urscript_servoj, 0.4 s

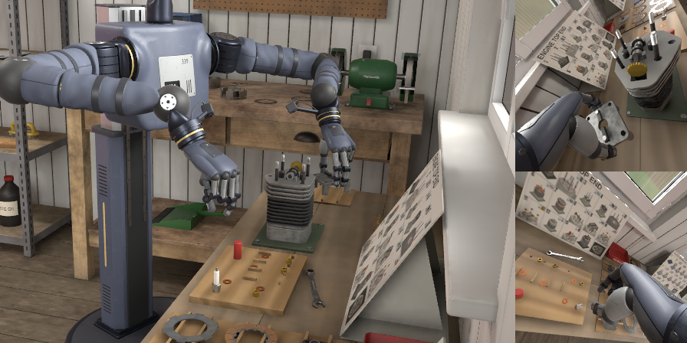R joints 94 66 -98 102 73 -52 31, 585 -319 172, 0 0 -100, 98 20 0, 10, tips 15 29 124, 15 64 125, 7 44 74, -10 40 66, -21 39 60. L joints 75 60 -87 118 57 -53 39, 509 185 112, 0 -1 -100, -88 47 0, 77, tips 15 -2 125, 23 -94 126, 6 -94 125, -10 -42 56, -22 -42 51. Torso joints 640. Base. Camera 1395 -1182 608, -61 74 -29, 76 65 4
servoj([1.6371, 1.1501, -1.7140, 1.7728, 1.2654, -0.9066, 0.5343]) # right
rq_move(228) # right
set_thumb([0.015, 0.029, 0.124]) # right
set_index([0.015, 0.064, 0.125]) # right
set_middle([0.007, 0.044, 0.074]) # right
set_ring([-0.010, 0.040, 0.066]) # right
set_little([-0.021, 0.039, 0.060]) # right
servoj([1.3039, 1.0487, -1.5156, 2.0614, 0.9876, -0.9337, 0.6722]) # left
rq_move(50) # left
set_thumb([0.015, -0.002, 0.125]) # left
set_index([0.023, -0.094, 0.126]) # left
set_middle([0.006, -0.094, 0.125]) # left
set_ring([-0.010, -0.042, 0.056]) # left
set_little([-0.022, -0.042, 0.051]) # left
set_torso([0.640])
set_base([0.000, 0.000, 0.0000])

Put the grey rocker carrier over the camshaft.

servoj([1.6367, 1.1512, -1.7140, 1.7732, 1.2657, -0.9056, 0.5337]) # right
set_thumb([0.015, 0.028, 0.124]) # right
set_middle([0.006, 0.044, 0.073]) # right
set_little([-0.022, 0.039, 0.059]) # right
servoj([1.4506, 0.8526, -1.3993, 2.1308, 0.9851, -1.3657, 1.0969]) # left
rq_move(90) # left
set_thumb([0.015, -0.032, 0.123]) # left
set_index([0.022, -0.079, 0.127]) # left
set_middle([0.006, -0.078, 0.124]) # left
set_ring([-0.010, -0.042, 0.057]) # left
set_little([-0.021, -0.041, 0.051]) # left
set_base([0.000, 0.000, 0.0002])
